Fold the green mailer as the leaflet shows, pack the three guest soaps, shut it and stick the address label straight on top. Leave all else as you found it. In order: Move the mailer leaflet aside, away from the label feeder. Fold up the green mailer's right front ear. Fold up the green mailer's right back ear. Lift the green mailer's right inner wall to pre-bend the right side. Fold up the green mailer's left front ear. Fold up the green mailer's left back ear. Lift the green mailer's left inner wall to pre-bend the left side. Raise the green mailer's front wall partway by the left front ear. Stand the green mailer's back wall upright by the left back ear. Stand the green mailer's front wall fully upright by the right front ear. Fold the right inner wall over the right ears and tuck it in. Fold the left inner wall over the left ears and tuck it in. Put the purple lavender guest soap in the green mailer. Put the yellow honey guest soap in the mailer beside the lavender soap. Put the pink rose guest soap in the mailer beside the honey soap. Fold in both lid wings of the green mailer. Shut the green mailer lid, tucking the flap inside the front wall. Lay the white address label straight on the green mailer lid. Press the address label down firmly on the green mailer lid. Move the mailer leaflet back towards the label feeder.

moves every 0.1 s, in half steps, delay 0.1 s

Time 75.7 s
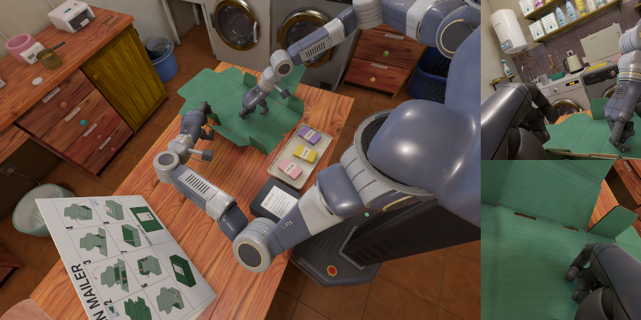C560 R493682404500600500405501470030t515516607i516578607m506544574r490540566l478539560e586603436 L461645375534577555497559419031t516485607i516421608m506457574r490460566l479461560e491633272

Rt500497501 L567482577474500524500
L563494571474498524500e454452530
L548502555474498524500e452444531
L530504533474500524500
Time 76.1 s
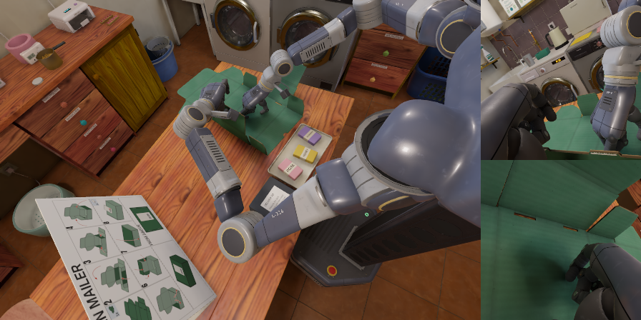C560 R493682404500600500405500470030t515516607i516578608m506544574r490540566l478539560e586603436 L474642390518591537487539409031t515485607i516421608m506457574r490460566l479461560e481623278

Rt499497500 L512486507475500520500
Ri499503501 L504468484480500518500
L518474469489500511500t501499499
L537490460t501500500
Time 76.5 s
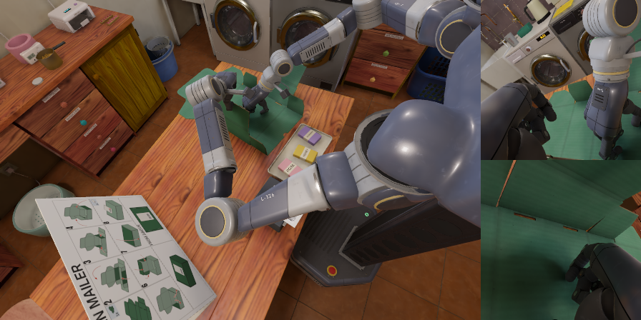C560 R493682404500600500405500470030t515516607i516578607m506544574r490540566l478539560e586603436 L477638390504598521483522404031t516485607i516421608m506457574r490460566l479461560e476613279

L540498464e508504467
L532500474
L518500487
Rt500497501 L506500496
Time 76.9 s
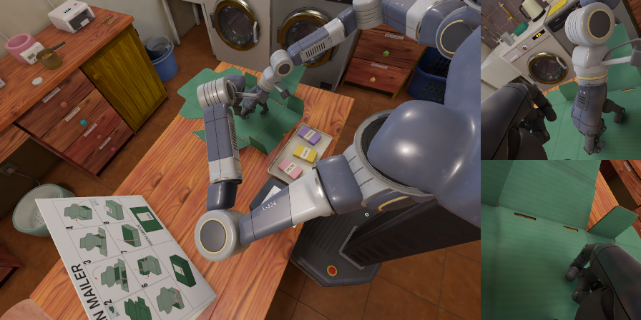C560 R493682404500600500405500470030t515516607i516578607m506544574r490540566l478539560e586603436 L484638383503598521483521404031t516485607i516421608m506457574r490460566l479461560e477614273

Lt499500500
hold
Rt500497500
Lt501501504i500497506m500500504
Lt504508512i502489514m499498521
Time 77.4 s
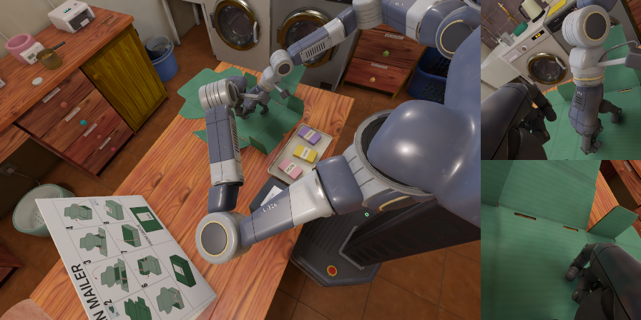C560 R493682404500600500405501469030t515516607i516578607m506544574r490540566l478539560e586603436 L484638383504598521483521404031t516485608i516421609m506457575r490460566l479461560e477614273

Ri499503502 Lt499517516i504479516m499477542
Lt497523511i505479509m500445544
Lt499518504i505490503m501447527
Rt501496501 Lt500511500i504498501m501464509
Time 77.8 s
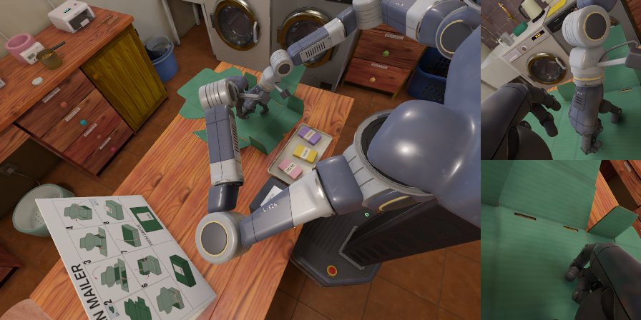C560 R493682404500600500405500469030t515516607i516578607m506544574r490540566l478539560e586603436 L484638383504598521483521404089t515508624i521397624m505411625r490460566l479461560e477614273

Lt500504499i503498500m501483500
Rt501496500
L503502499499500502500t499494501i501505500m500503499
L510510491501504509500t500487502i500512501m500511500
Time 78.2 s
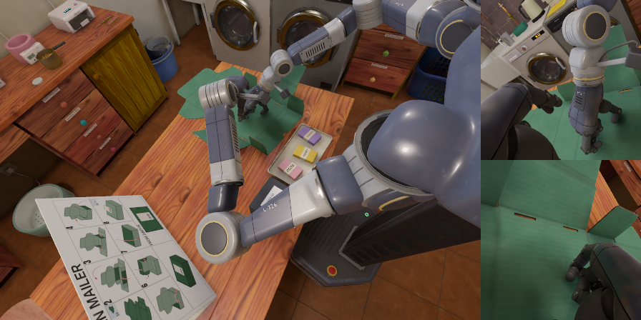C560 R493682404500600500405500469030t515516607i516578608m506544574r490540566l478539560e586603436 L484638383503598521482521404096t515510623i524397625m506396626r490460566l479461560e477614273

L515516482502510516500t500490501i500513500m500511500
L517520479503514520500t500489500i500511500m500511500
L517522477502514522500t500492500i500511500m500511500
L517522477504514523500t500490500i500512500m500512500
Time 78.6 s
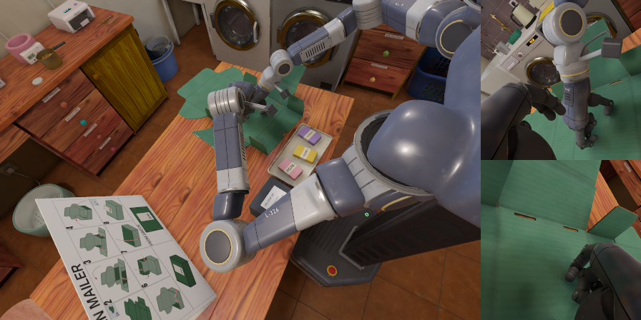C560 R493682404500600500405500469030t515516607i516578608m506544574r490540566l478539560e586603436 L487642378491597523471519406068t515496625i524413626m506411626r490460566l479461560e480617268

L519520477505514521500t500489500i500512500m500512500
Ri499504501 L519520477503512520500t500490500i500510500m500512500
L517522477503512520500t500490500i500505500m500505500
L517524477503514520500t500501500i500501500e517504472
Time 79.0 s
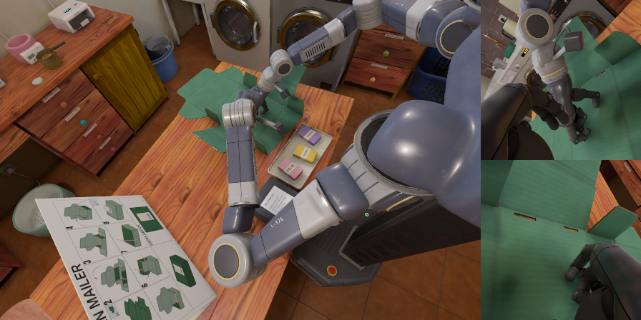C560 R493682404500600500405500469030t515516607i516578608m506544574r490540566l478539560e586603436 L491647373478594528459517410043t515484625i524426626m506425626r490460566l479461560e485620262

Rt502496500 L517522477502514522500t501493499i500506499m500505499r500500499l500500499e517502472
L517522479502514522500t500498500i500501500m500503500r499500500l501500500e518504470
L517522479503514520500t500491499i500504500m500504499r500500499
L517522477503514520500t501481496i499507498m500509497r500500498l500499498
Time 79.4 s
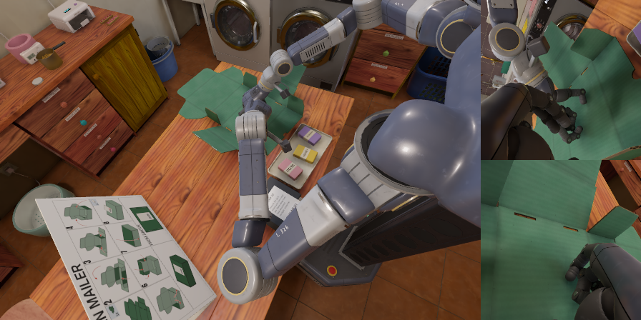C560 R493682404500600500405500469031t515516607i516579607m506544574r490540566l478539560e586603435 L494651368466588533447511416035t515479624i524429625m506428625r490460566l479461559e489621255

L517522477505512521500t499500500i500498500m500499500r500500501l500500501
L517522477505512521500t500506501r500500501l500500501
L517522477503514520500
L517520479501512520500
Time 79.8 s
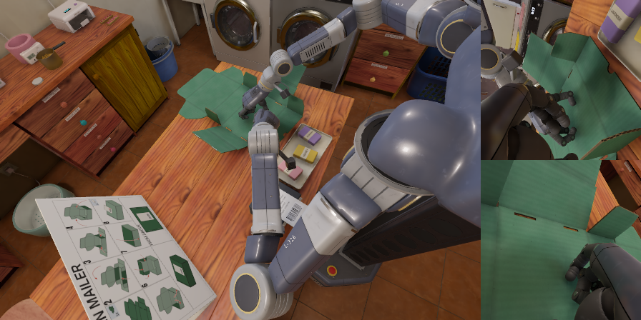C560 R493682404500600500405500469031t516516607i516579607m506544574r490540566l478539560e586603435 L497656363456580540438504422035t515478624i524428625m506428625r490460566l479461560e495621248

L513518482502510516500t500501500
L508510490501506509500
Ri499502501
hold
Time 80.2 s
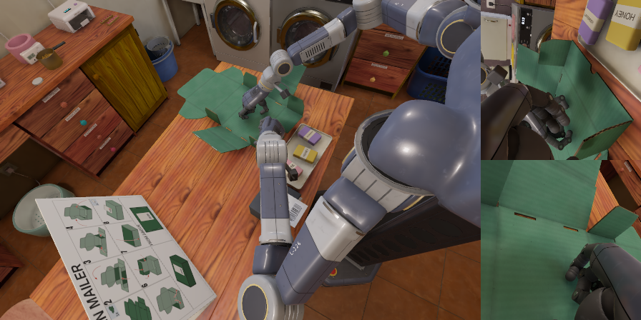C560 R493682404500600500405500469031t516516607i516579607m506544574r490540566l478539560e586603435 L498658361451576542434500425036t515479624i524427625m506427625r490460566l479461560e497621245

hold
R504516500t502496499 L502514501t500496500i500504500m500504500
R502518501 L502526501t500495500i500505500m500505500
L500530500i500505500m500505500
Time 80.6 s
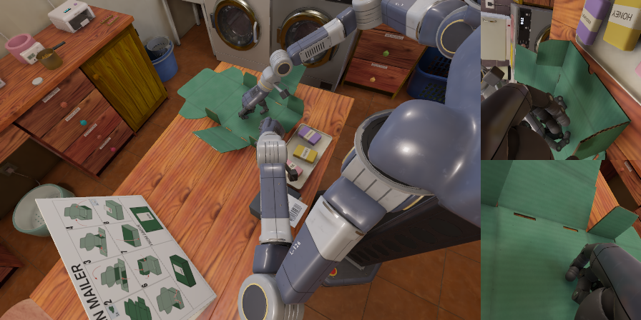C560 R492682404501600500405501469031t516515607i516578607m506544574r490540566l478539560e585603435 L499661361452577542434500425030t515476624i524430625m506431625r490460566l479461560e498622245

L499528502t500496500i500505500m500505500
Rt502498499 L499526502t500496500i500505500m500505500
R504518500 L500520500i500505500m500505500
Rt501498499 L500512500t500496500i500505500m500505500
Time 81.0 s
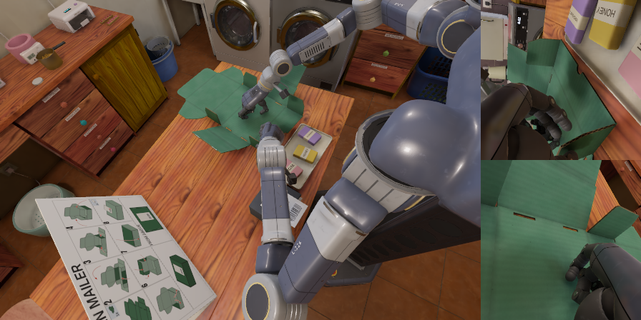C560 R492682404501600501405501469032t516515607i516579607m506544574r490540566l478539560e585603435 L499667361452577542434500425020t516471624i524436625m506437625r490460566l479461560e499623245

L500504500t499496500i500505500m500505500
Ri500502502 Lt499496500i500505500m500505500
Rt501499499 Lt500496500i500505500m500505500
Lt500496500i500505500m500505500
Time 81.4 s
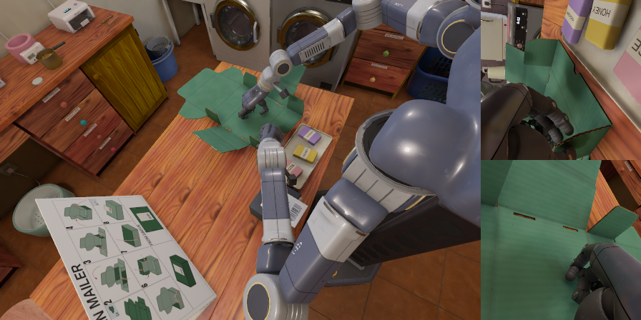C560 R492682404501600501405501469032t516515607i516579607m506544574r490540566l478539560e585603435 L499667361452577542434500425009t515467624i524443626m506443625r490460566l479461560e499623245

Ri499502502 Lt500495500i500506500m500505500
Lt500495500i500506500m500505500
Rt500499499 Lt500495500
Lt500496499i499503499m500502499
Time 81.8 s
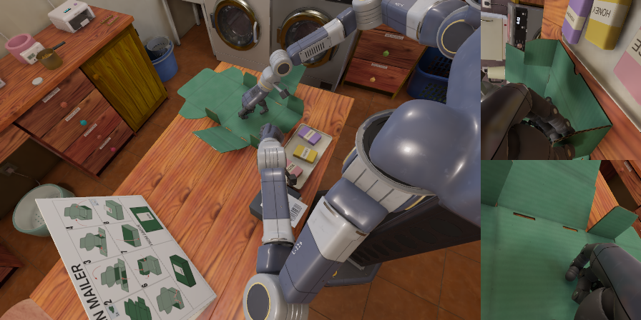C560 R492682404500600500405500469031t516515607i516579607m506544574r490540566l478539560e585603435 L499667361452577542434500425001t515463625i524448626m506448626r490460566l479461560e499623245

L497500501t502486495i498506497m500506496r500499498l500500498
L494496504497500497500t503478490i497510495m499509494r500500497l501500497
L491492507494500493500t503476490i497512495m499510494r500500497
Rt500499499 L487488512491500490500i497513495m498512494r500500497l501499497
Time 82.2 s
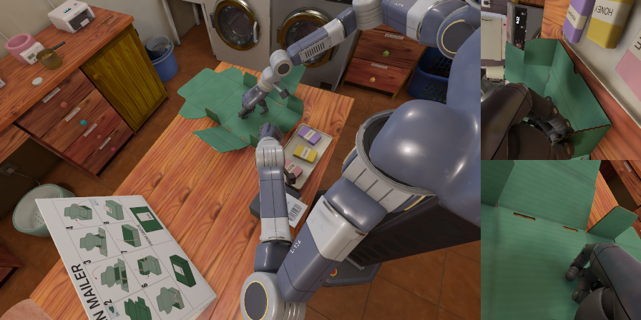C560 R492682404500600500405500469031t516515607i516579607m506544574r490540566l478539560e585603435 L498666362454579540434500425000t515461624i524448626m506448625r490460563l479461557e496622246

L481482516490500488500r500500497
Rt500500499 L474482522487500484500t502477490r500500497l500500498
L468482526486500482500m503510494r500500497l500500498
Ri499500502 L464486531482500480500
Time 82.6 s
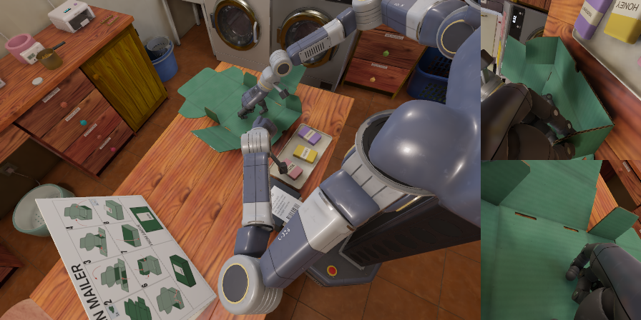C560 R492682404500600500405500470031t517516607i516580607m506544574r490540566l478539560e585604435 L493663365464588532434500425000t516462624i525451625m502449625r490460560l479460554e486615255

Ri500499502 L460492536481500478500i495510495r500499497l500499498
Rt499498500 L457500539479498477500
R510518497 L455508540479498477500
Rt499497500i500498502 L455516539479500477500t501477490m500513493r499499499l500499498
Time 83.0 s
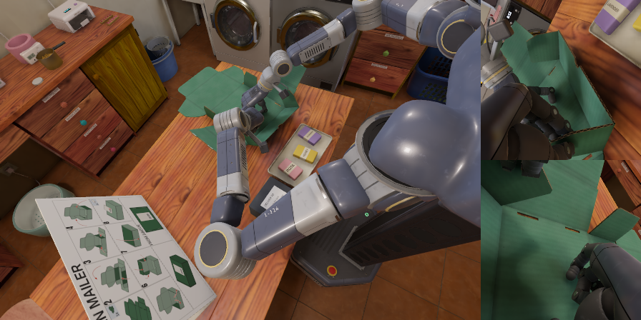C560 R492682404499600500405499470030t516517607i516580608m506544574r490540566l478539560e586604435 L486662372480597517434500425000t515461624i523450625m505447626r490459557l479459552e477610270

L459524534481500478500
Ri500498501 L466528528482500480500
Ri500498501 L472532522485500484500r500499499
Rt499497500i500497501 L479530516487500489500
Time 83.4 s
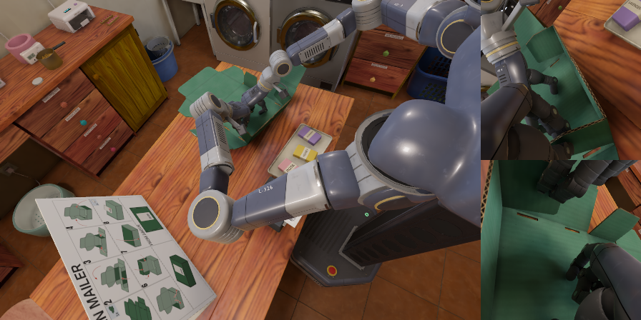C560 R491682404499600500405499470030t516516607i516580608m506544574r490540566l478539560e585604435 L479665379496600504434501425000t515461624i523450625m508448626r490458556l478458551e474610284

L486526508490500492500
L495520502
Rt500497500
hold
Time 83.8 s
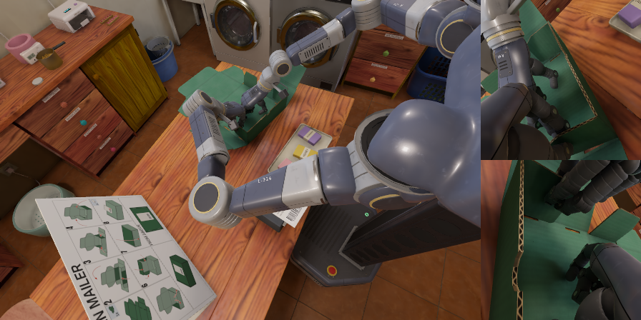C560 R491682404500600500405500470030t516516607i516579608m506544574r490540566l478539560e585604435 L477668380500600500434500425000t514461624i523450625m509448626r490458556l478458551e474610288

hold
Lt502488496i499505498m498507496
Lt501500500i500501500m500501500
Rt500496500i500497501 Lt500501500i500499500m500499500
Lt500502500i500497500m500497500
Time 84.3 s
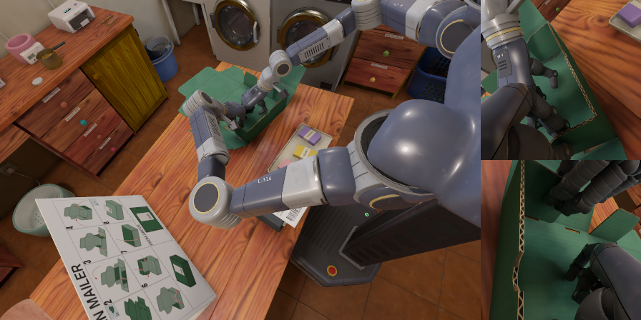C560 R491682404500600500405500470030t516516607i516579608m506544574r490540566l478539560e585604435 L477668380500600500434500425000t514463624i523449625m509447626r490458556l478458551e474610288

Lt500503500i500496500m500496500
Lt500507500i500491500m500490500r500501502l500501501
Lt501515500i500483500m499484499r500503503l501502505
Ri500499501 Li500485500m499485499r500501506l500501504
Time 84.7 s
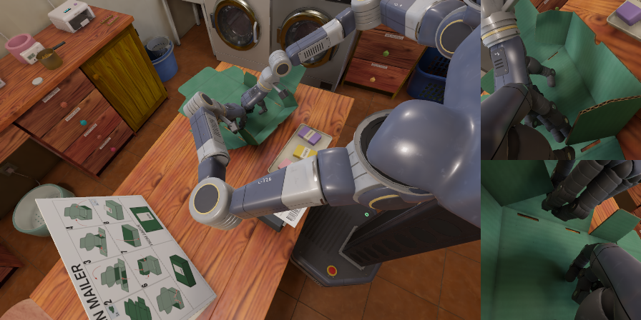C560 R491682404500600500405500470030t515515607i516578608m506544574r490540566l478539560e585603435 L477669380500600500434500425018t514470624i523439625m508436626r490459558l478460552e474611288

Rt501497500 Li501489500m498491500r500501504l501502504
Lr500500503l500501504
Lr500500502l501501504
Lr500500502
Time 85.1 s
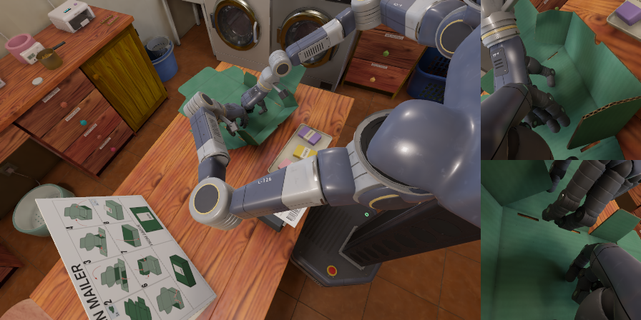C560 R491682404500600500405500470030t515515607i516578608m506544574r490540566l478539560e585603435 L477669380500600500434500425036t515479624i524428625m507428626r490460563l478461558e474611288

Lr500500502
Ri500500501 Lr500500502
L490492509502500501500r500500502
L474480524503500503500e493482523
L456470541506500507500e491474540
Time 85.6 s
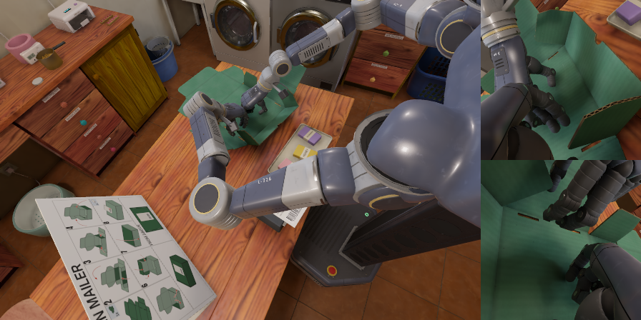C560 R491682404500600500405500470030t515516607i516578608m506544574r490540566l478539560e585603435 L475668381499600501434500425036t515479624i524428625m506427626r490460565l479461559e473609290

L441466554509500510500e493474551
L435474559508498512500
L434490560508500512500
L441504554509500510500
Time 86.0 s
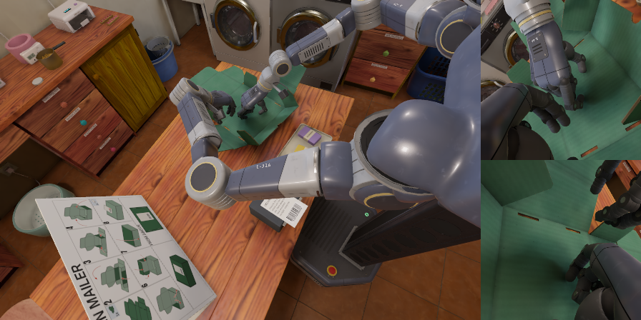C560 R491682404500600500405500470030t516516607i516578608m506544574r490540566l478539560e585603435 L462662393492599507434500425036t515479624i524428625m506427626r490460566l479461559e473605303

L451510545507500509500
L464508531506500507500
Rt502497500
hold
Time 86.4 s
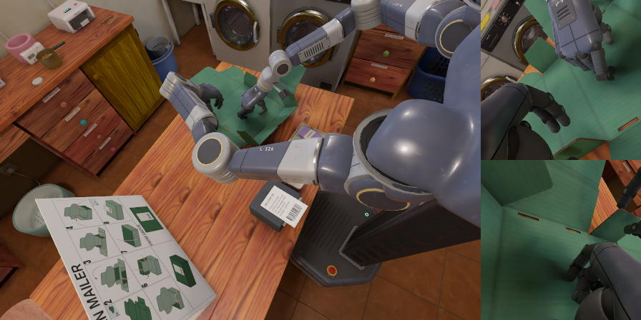C560 R491682404500600500405500470030t516516607i516578608m506544574r490540566l478539560e585603435 L452664402488599512434500425036t515479624i524428625m506427626r490460566l479461559e475604312

Ri500500501
hold
Rt502496500 L502500501
L501502503t500496500i500504500m500505500
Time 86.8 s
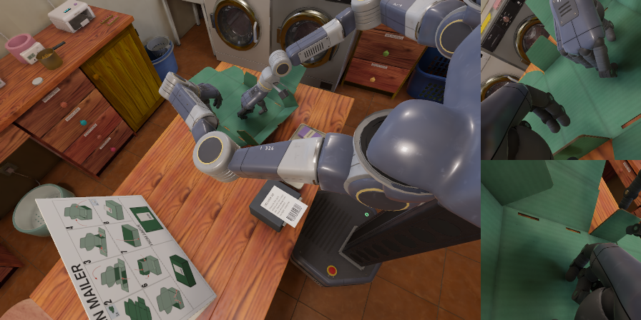C560 R491682404500600500405500469030t516516607i516578607m506544574r490540566l478539560e585603435 L452663402487598512434500425036t515479624i524428625m506427626r490460566l479461559e475605312

R506518500 L499510504t500495500i500505500
R502518501 L498520506500502500500i500505500m500506500
R503518499 L498526506499504502500t500496500i500505500m500506500
Ri499502500 L496526505499504502500t500497500i500505500m500506500
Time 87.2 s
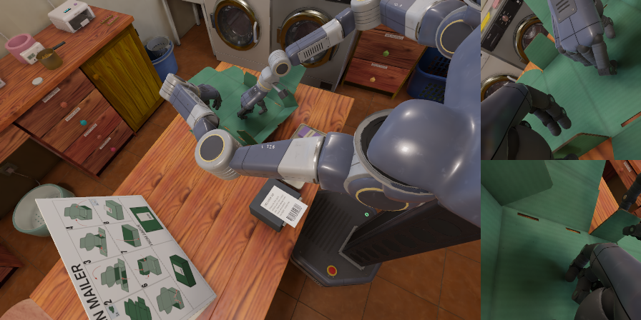C560 R491682404501600500405501469031t516515607i516577608m506544574r490540566l478539560e584604435 L452666403487598512433500426026t515475624i524433625m506433626r490460566l479461559e477606315

L496522505500504500500t500496500i500505500m500506500
L497518503t500496500i500505500m500506500
Lt500496500i500505500m500506500
Rt501498499 Lt500496500i500505500m500506500
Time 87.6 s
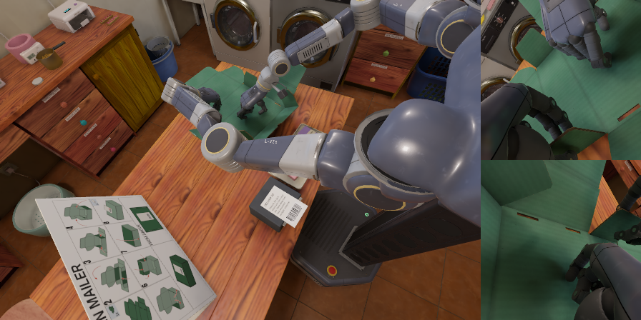C560 R491682404501600501405501469031t516515607i516578607m506544574r490540566l478539560e584603435 L451671404487598512431500427015t515470624i524439626m506441626r490460566l479461559e479607319

Rt500498499 Lt500496500i500506500m500506500
Rt500499499 Lt500496500i500506500m500506499
R504518500i499502501 Lt500496500i500506500
Lt500495500
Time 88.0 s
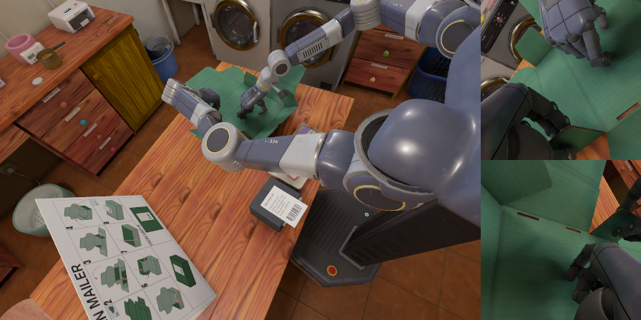C560 R491682404501600501405501470031t516515607i516578607m506544574r490540566l478539560e584603435 L451671403487598512431500427003t515466624i524446626m506449625r490460566l479461559e479607319

Lt500496499i499503499m500502499
L500502500502500501500t501487496i498506497m499507497r500499498l500499498
Ri500501502 L501500496504500506500t502479491i497510495m499511494r500500497e491500477
L505496493510500512500t503476490i497511495m498512493r500500497l501500497
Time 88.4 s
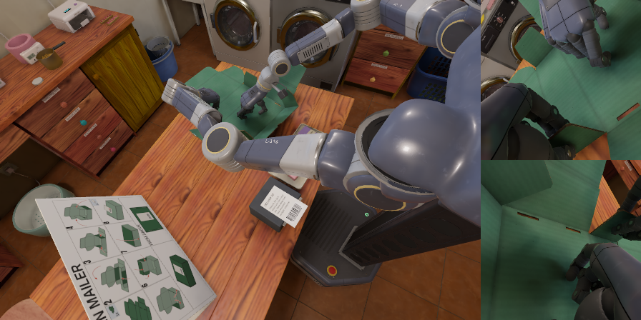C560 R491682404501600500405501469031t516515607i516579607m506544574r490540566l478539560e584603435 L451671404486598513431500427000t515463624i524449625m507450625r490459565l479461558e478607317

L510494491517500517500t503476490i497512495m498513493r500500497l501500498
Rt499499499i499501502 L513492488521500519500r500500497l501499498
L513492488519500518500i496511496r500500497l500500498
L511494489515500516500r500500497l500500498
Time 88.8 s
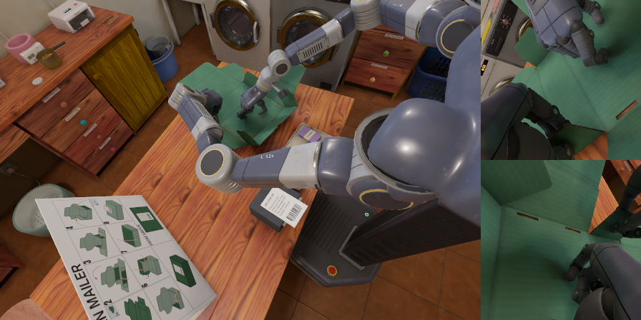C560 R491682404501600500405501470031t516515607i516578607m506544574r490540566l478539560e584603435 L452670402474593525432500427000t515463624i525451625m504451625r490460561l479460555e475611302

L511494489513500516500
L511494489515500516500i498511495r500499497l500499498e500512455
Rt499500499 L516494485518500520500e504516444
L524494477522500521500e511524438
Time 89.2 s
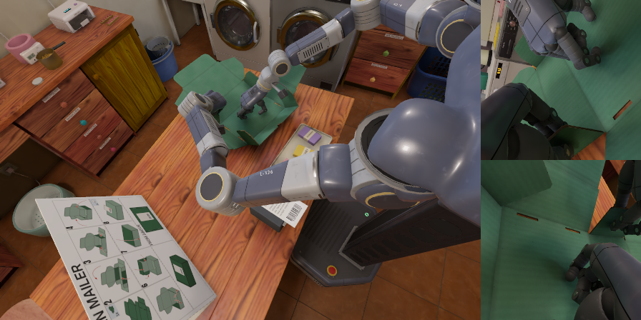C560 R491682404501600500405501469031t516515607i516578607m506544574r490540566l478539560e584604435 L454669401462586535432499427000t514463624i522451625m504450625r490459558l479460553e476615291

L529496475514502514500t504475489i498510495r499499499l500499499
Rt499499499 L529498475
Ri499503502 L531502475500500500500
L533506476r500498499l500499499
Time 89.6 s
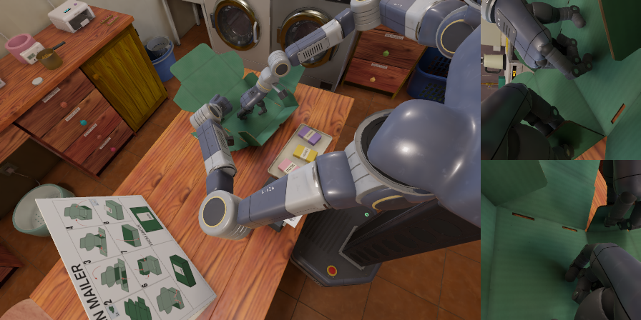C560 R491682403500600500405500469030t517516607i516577607m506544574r490540566l478539560e584604435 L458667396455578543431500427000t513463624i524450625m504451625r490458557l478459552e478618281

Rt498499499 L530512477
Ri499503502 L525516480
L518516487
L511514494
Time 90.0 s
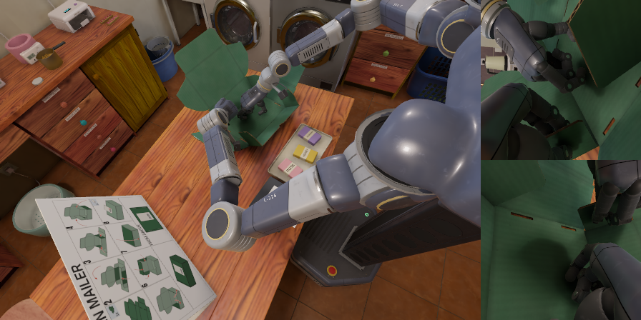C560 R491682403500600500405500469030t517516607i516578607m506544574r490540566l478539560e584604435 L462668392454578543432500427000t511463624i524450625m504451624r490457556l478458551e479619277

Ri499503502
Rt497498500 Lt508475489i496511495
L506512496
L508514490496496499500
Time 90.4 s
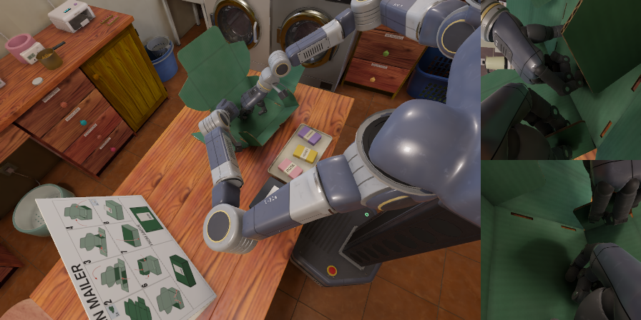C560 R491682403500600500405500470030t517516607i516578607m506544574r490540566l478539560e584604435 L463668392454578543432500427000t511463624i523450625m504451625r490457556l478458551e479619277

Ri499504502 L510518485496492499500
L515522482497494497500e503500486
L517524483e504504489
Rt497498500 L515528484e505508491
